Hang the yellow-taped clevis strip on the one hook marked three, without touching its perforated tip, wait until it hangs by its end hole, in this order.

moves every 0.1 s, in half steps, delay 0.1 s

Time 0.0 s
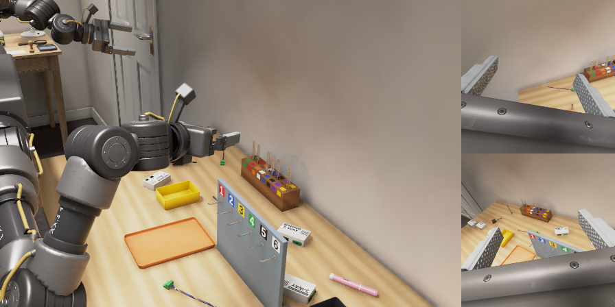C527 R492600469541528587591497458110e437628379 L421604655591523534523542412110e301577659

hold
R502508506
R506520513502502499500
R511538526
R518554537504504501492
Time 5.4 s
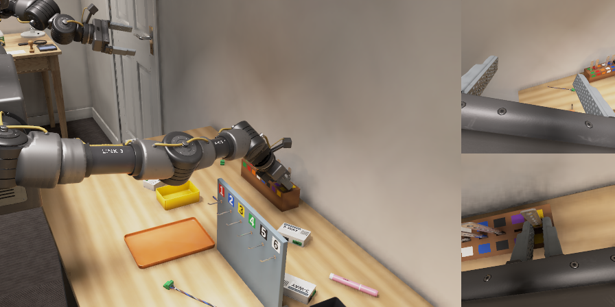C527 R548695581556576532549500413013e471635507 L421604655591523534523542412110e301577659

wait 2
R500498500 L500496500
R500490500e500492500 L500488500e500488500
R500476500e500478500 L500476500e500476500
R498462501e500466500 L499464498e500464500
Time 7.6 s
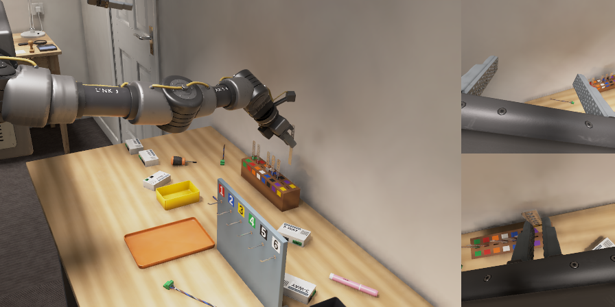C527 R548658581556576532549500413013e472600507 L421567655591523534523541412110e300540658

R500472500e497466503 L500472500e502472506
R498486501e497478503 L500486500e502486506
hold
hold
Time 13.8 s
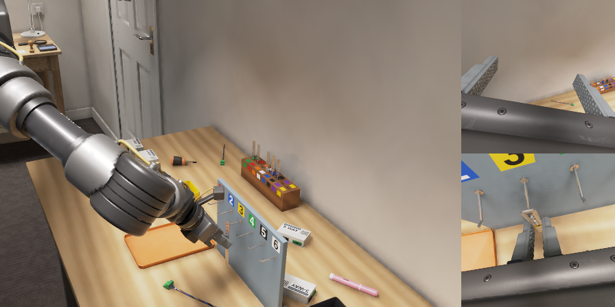C527 R502685493558575532548500412013e467600411 L421562655591523534523542412110e301534659

R507502504
R507500504
R507500504
R509500504
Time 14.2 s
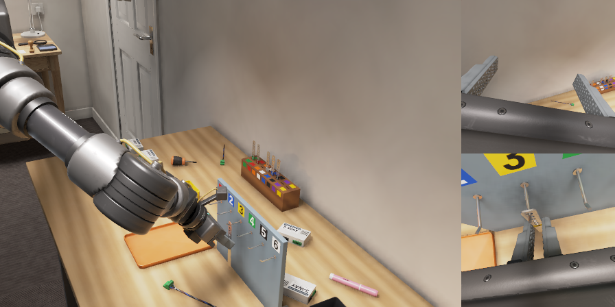C527 R504685494558575531548500412013e467601412 L421562655591523534523542412110e301534659

R509502504
R507502504
hold
hold
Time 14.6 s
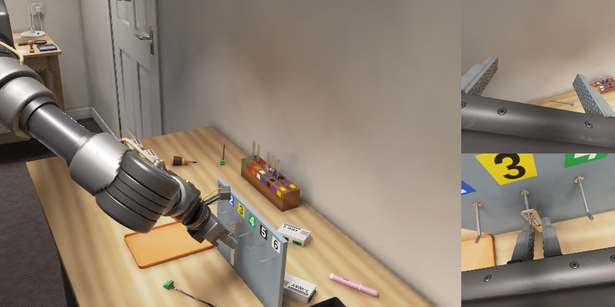C527 R506686495558575531548500412013e468601413 L421562655591523534523542412110e301534659

hold
R500500500500500500511
hold
hold
hold
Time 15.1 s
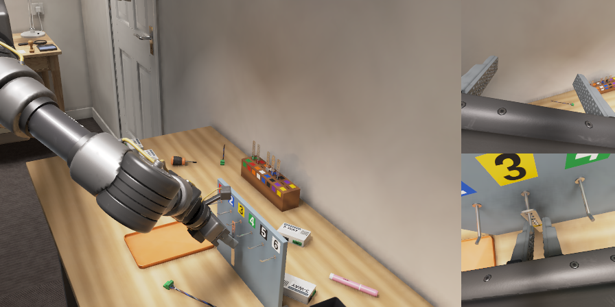C527 R506686495558575531548500412021e468601413 L421562655591523534523542412110e301534659

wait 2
R491498496
R478496487
R461486477500500500508
R446470469
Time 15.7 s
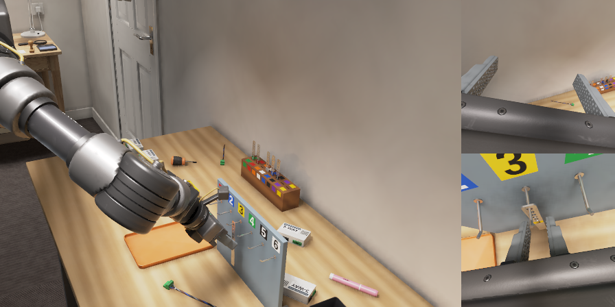C527 R504685494557576531548500412024e467601412 L421562655591523534523542412110e301534659

R442452468500500500517
R449432470
R463424479500500500508
R473430484
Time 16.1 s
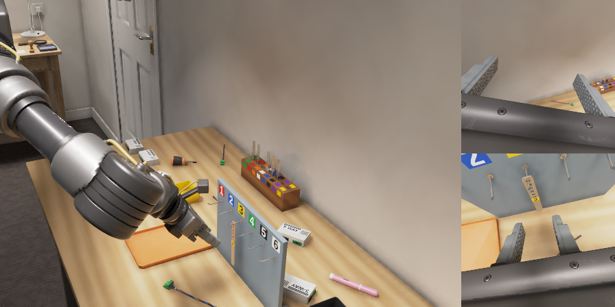C527 R491673487558575531548500412047e462593401 L421562655591523534523542412110e301534659

R480444489500500500503
R485458491
R492476494
hold
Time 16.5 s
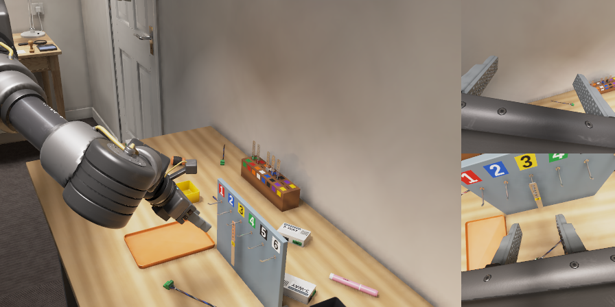C527 R487663485558575532548500413050e461588399 L421562655591523534523542412110e301534659

hold
hold
hold
hold
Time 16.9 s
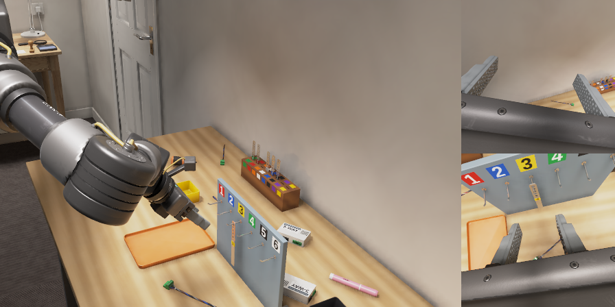C527 R487662484558575531548500412050e461587399 L421562655591523534523542412110e301534659

hold
hold
hold
hold
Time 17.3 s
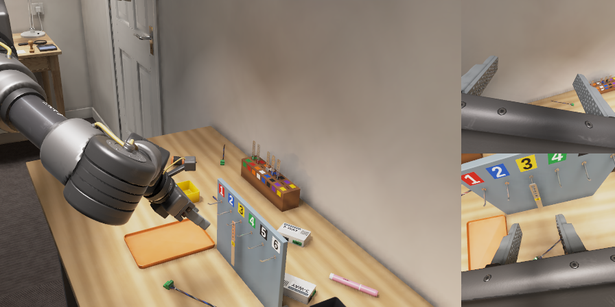C527 R487662484558575531548500412050e461587399 L421562655591523534523542412110e301534659

hold
hold
hold
hold
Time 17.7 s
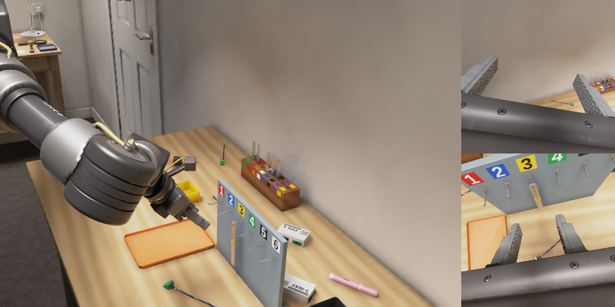C527 R487662484558575531548500412050e461587399 L421562655591523534523542412110e301534659

hold
hold
hold
hold
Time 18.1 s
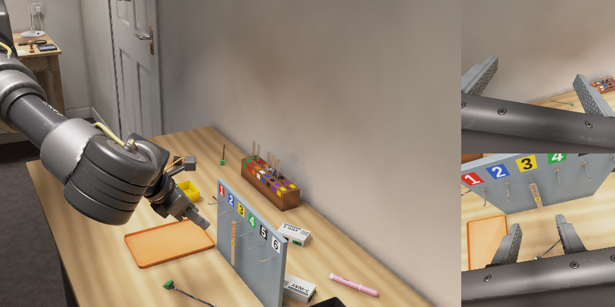C527 R487662484558575531548500412050e461587399 L421562655591523534523542412110e301534659

hold
hold
hold
hold
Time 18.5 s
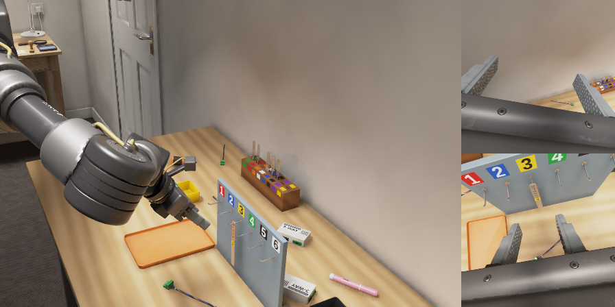C527 R487662484558575531548500412050e461587399 L421562655591523534523542412110e301534659

hold
hold
hold
hold
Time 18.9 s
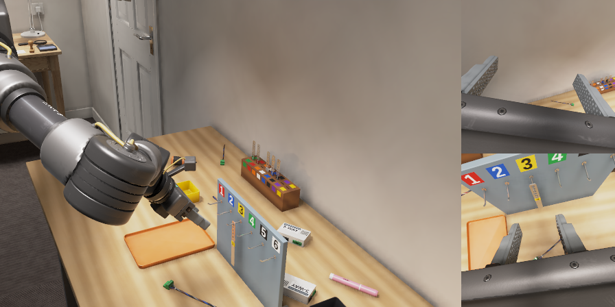C527 R487662484558575531548500412050e461587399 L421562655591523534523542412110e301534659

hold
hold
hold
hold
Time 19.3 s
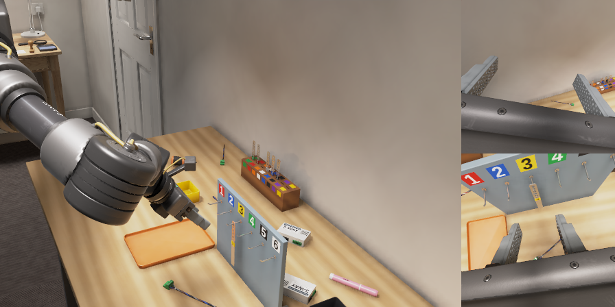C527 R487662484558575531548500412050e461587399 L421562655591523534523542412110e301534659

done
